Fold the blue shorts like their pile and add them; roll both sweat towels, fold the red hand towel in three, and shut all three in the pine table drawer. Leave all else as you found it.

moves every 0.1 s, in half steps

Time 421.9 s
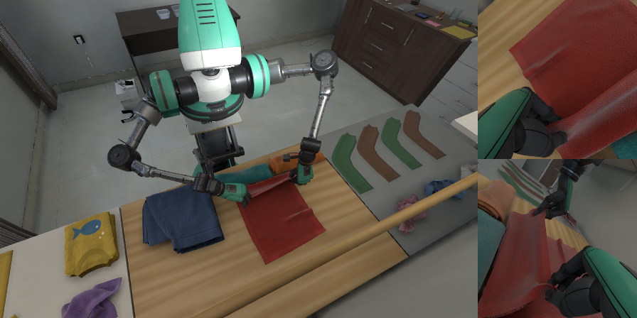C553 R508717358532595500595468500000t519539624i523557627m505553626r488547621l472549610e391678384 L563717384475587543470451582000t514460625i521449626m503452626r488453622l472451609e588623456

R513520463499492496500 L515518469503500500500
R511520464499492496500 L515520469503500500500
R510522466499492496500 L513522471504500502500
R510526466499494496500 L514524472504500502500
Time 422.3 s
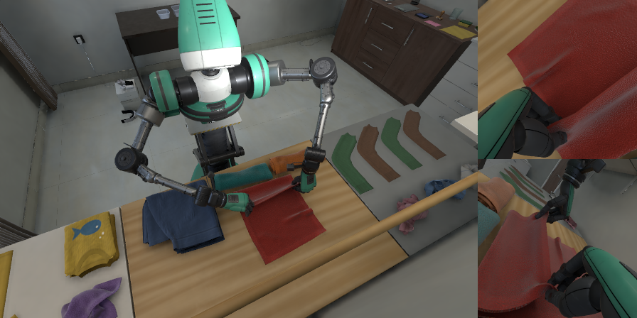C553 R511721351535594502593465505000t519540624i523557627m505553626r488547621l472549610e397682383 L566722377474586545471449581000t514460625i521449626m503452626r488453622l472451609e587626449

R511526467499496496500 L514526472504500502500
R509524471499496496500 L514524475
R507522475500496497500 L512522479503500500500
R504516482499496498500 L509516486
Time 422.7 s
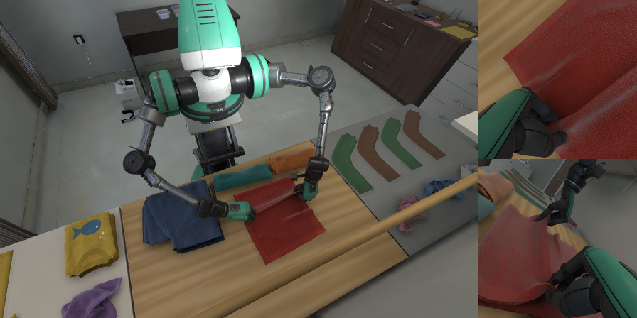C553 R513726345538592504592462508000t519540624i523557627m505553626r488547621l472549610e403686383 L568726372473584547471447579000t514460625i521449626m503452626r488453622l472451609e584631443

R503512488499498498500 L506512491
L504504495500500500500
R499500498
hold
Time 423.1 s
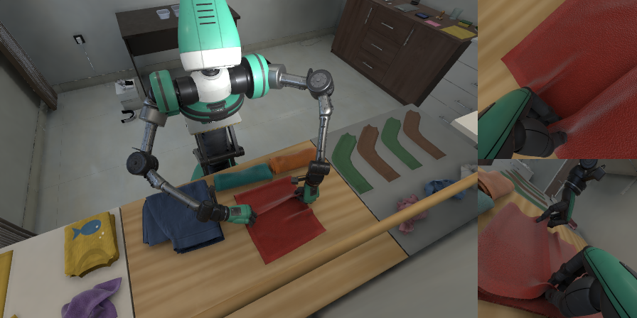C553 R514728343539592504591461510000t519540624i523557627m505553626r488547621l472549610e405687383 L568728370473584548471446579000t514460625i521449626m503452626r488453622l472451609e584633441

hold
R499500498t501533483i496475489 Lt505465482m502511494
Rt499521490i497485494m500498497r499508502l499506501 Lt503478489i499510495m501501497r499492501l498493501
Rt497496498i498506499m499514500r499517502l498518502 Lt501504498i500488501m500486500r499481501l497481502
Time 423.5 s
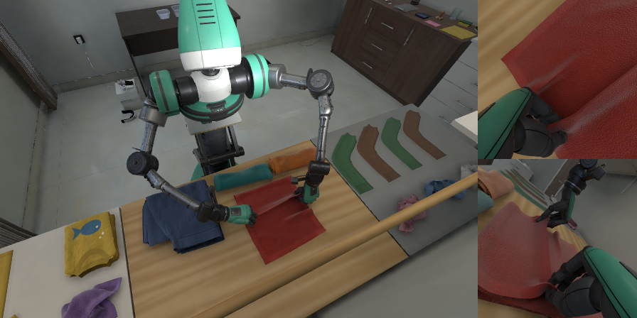C553 R514729343539592504591461510001t518540624i522558627m504554626r487551622l471552610e405687383 L568728370473584548471446579000t515459624i522448626m505450626r487449622l471448610e584633441

Rt496478500i499518498m499520500r499526501l499526501 Lt500524500i499477500m498471501r499472501l499474501
Rt497473501i499519499m500523500r500520499l501524499 Lt499528501i499474499m500476500r500479500l502475499
Rt498476501i500518498m500515499r501511499l502515498 Lm500486499r501490499
Rt500490500i500508499m500507499r501508499l502507498 Lt500509500i500492499m500491499r501493498
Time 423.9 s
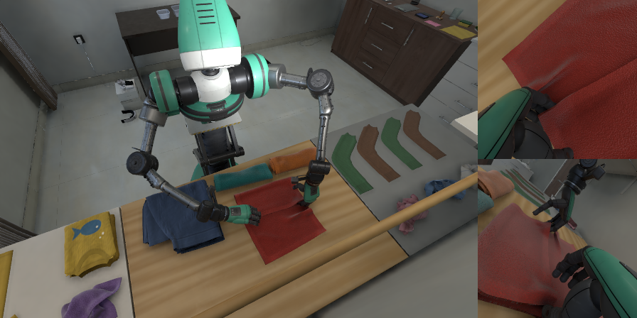C553 R514728343539592504592461510045t515517624i521578625m504578625r487574622l472578610e405687383 L569728371473584548471446579045t515485625i521423625m504426625r487426622l472420610e584633441

Rt500494500i500502499l501504499 Li500497500m500492500
Lt500499500i500497500m500492500
Rl500501500 Lt500499500
Rt500495500
R498498497 L503502498i499498500m500494501
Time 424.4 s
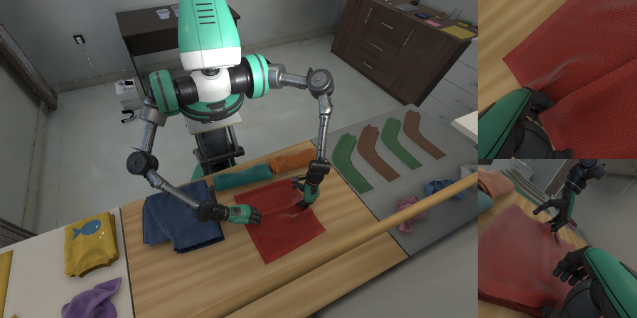C553 R513728343539592504592461510047t515516624i521579625m504578625r488579622l472581609e405687383 L569728371473584548471446579048t515485624i521422625m504422624r488421621l472419610e584633441

R497496492t500495501e498492494 L504502495
R496494488 L504498489
R497492482t500497501 L505496486
R497488480500504503500t500502500 L507490485497500500500
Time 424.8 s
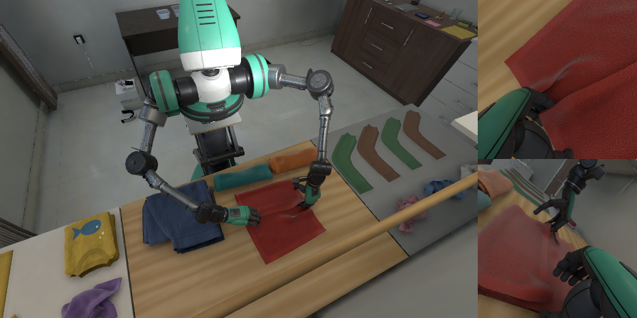C553 R513727341539592504592461509052t515511625i521579625m504578625r488579622l472581609e405686382 L569727369473584548471446579050t515485624i520420625m504419625r488421621l472419610e583634440

R499486478499510506500 L508484484493500498500i500501500m500498501
R501484474500516510500t500503499 L509474478489500496500
R505482469499520513500t500502500 L509468476486500495500m500503500
R507478470501524512500 L511470474484498495500i501501500m500504500
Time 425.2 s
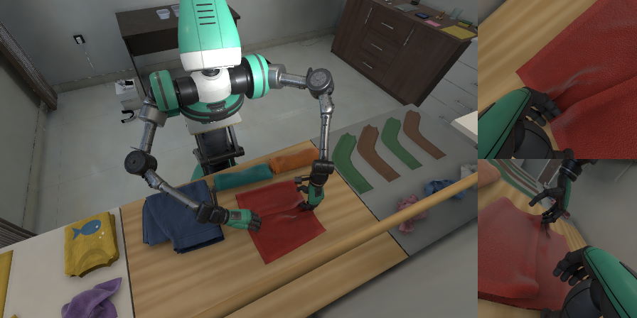C553 R513724335533594500594467500049t515514624i521579625m504578625r488579622l472581609e406682380 L571723364476588542470452583050t515485624i520421625m504418626r488421621l472419610e583632441

R511478474503526510500 L511476474485498493500
R512478476503528510500 L511478477486498495500
R511478477504528509500 L509478478486498495500
R510480480503528508500 L510480480486496495500
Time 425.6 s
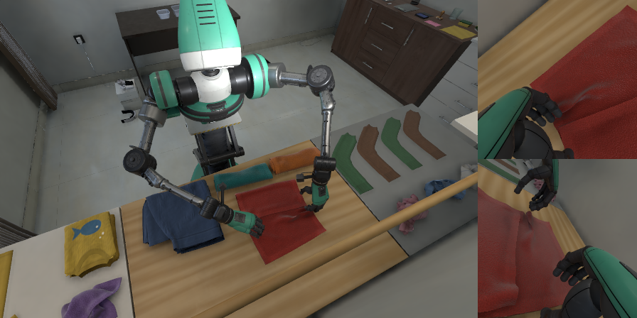C553 R515720329525597497595475480048t515515625i521579625m504578625r488579622l472581609e408676377 L574718358479592532467463587048t515485624i521422625m504421626r488421621l472419610e583629442

R511480482503528508500e513470488 L510484483486498495500
R512482486503526508500 L507488485488498494500
R511484487503522508500 L506490488489498496500
R507490492504516505500 L504494492493498498500
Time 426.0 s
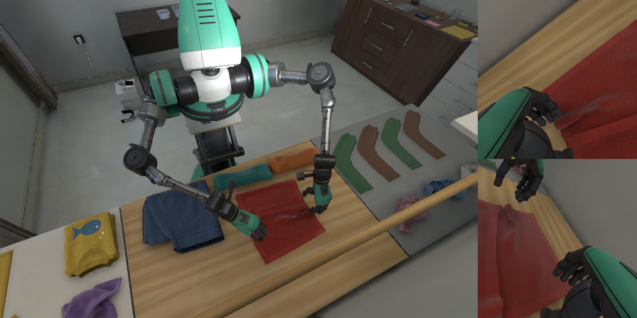C553 R517716326519598495590481462048t515515625i521579625m504578625r488579622l472581609e411671375 L576716355482596523464472589048t515485624i521422625m504421626r488421621l472419610e583627443

R504492495502512503500 L504496495494498499500
R502496499
L500500500499500498500
hold
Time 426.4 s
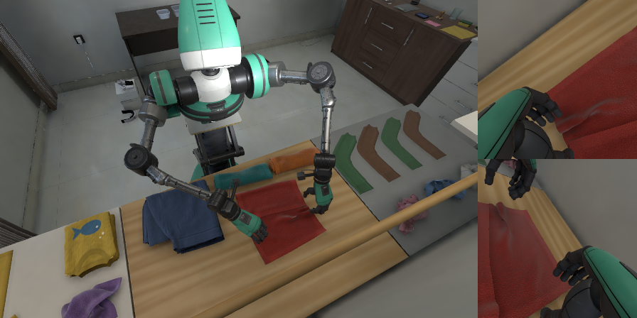C553 R517715325517598495589482457048t515515625i521579625m504578625r488579622l472581609e412670374 L576715354482596521463474589048t515485624i521422625m504421626r488421621l472419610e583627443

hold
hold
Le510516507
Le519532513
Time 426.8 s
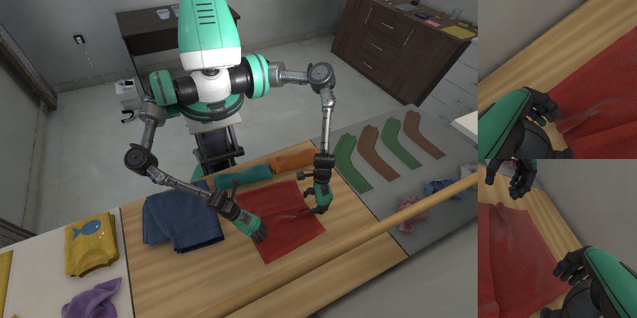C553 R517715325517598495589482457048t515515625i521579625m504578625r488579622l472581609e412670374 L576715354483596521463474589048t515485624i521422625m504421626r488421621l472419610e584628444

Le522538513
Re500502500 Le519540513
Le517540513
Le513534511
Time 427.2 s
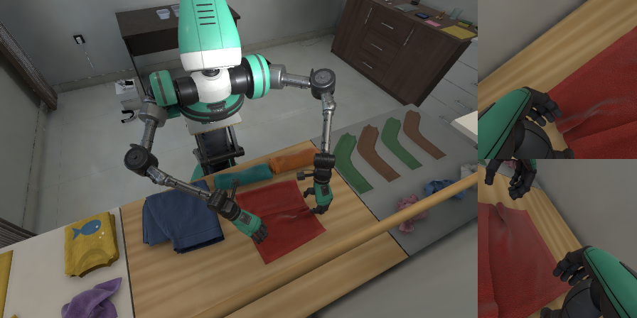C553 R517715325517598495589482457048t515515625i521579625m504578625r488579622l472581609e412670374 L576715354483596521463474589048t515485624i521422625m504421626r488421621l472419610e588636446

R501500502 L501500502
hold
hold
hold
hold
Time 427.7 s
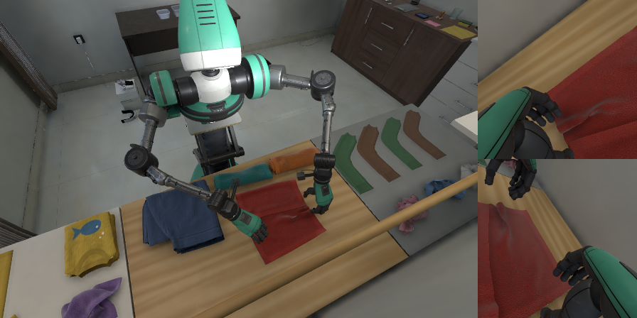C553 R517715325517598495589482457048t515515625i521579625m504578625r488579622l472581609e412671374 L576715354482596521463474589048t515485624i521422625m504421626r488421621l472419610e589638447

B502498499
B508493496
B516486492
B521482489
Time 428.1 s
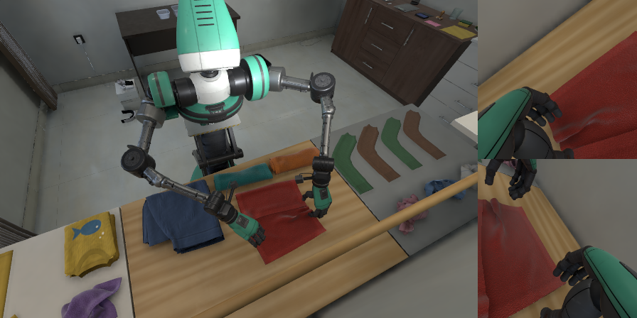C553 R513715320517598495588482456048t515515625i521579625m504578625r488579622l472581609e409671371 L573715347482596520465475590048t515485624i521422625m504421626r488421621l472419610e587638442

B521482489
B515487492
hold
hold
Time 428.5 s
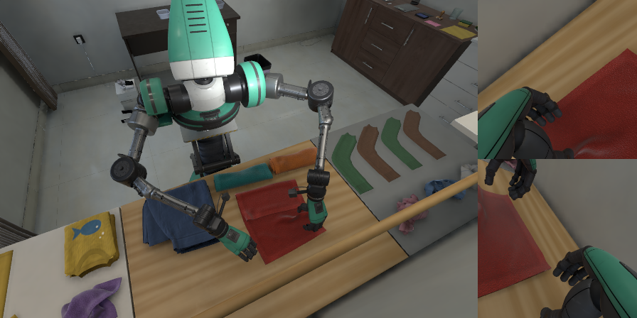C553 R507716310517598495587482454048t515515625i521579625m504578625r488579622l472581609e403671364 L567716337483596522467474591048t515485624i521422625m504421626r488421621l472419610e583638431

hold
hold
hold
hold
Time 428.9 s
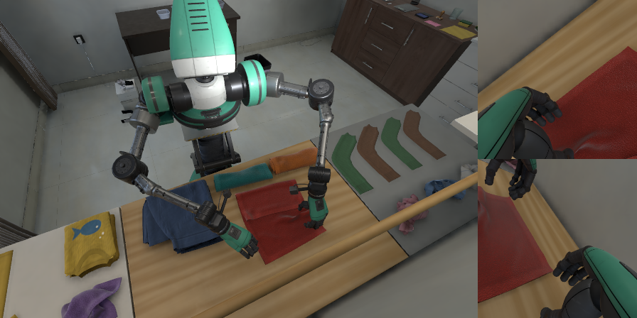C553 R508716312517598495587482454048t515515625i521579625m504578625r488579622l472581609e404671365 L567715339483596521467474591048t515485624i521422625m504421626r488421621l472419610e583638432

hold
hold
hold
hold
